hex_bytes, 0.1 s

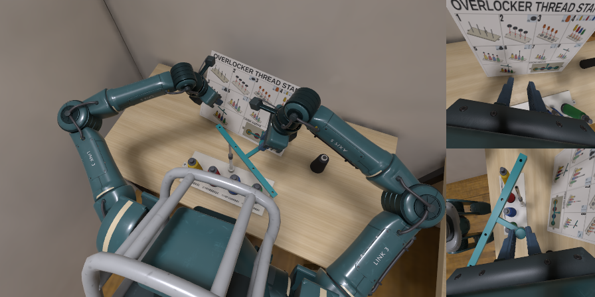R 86 639 327, -29 95 7, 27 1 96, 21. L -60 692 530, 35 88 31, 66 0 -75, 29. Base. Camera 963, -5 90 44, 100 5 0

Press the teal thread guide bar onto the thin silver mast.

90785285286F80569FFFF800800800800800800BC6800800800
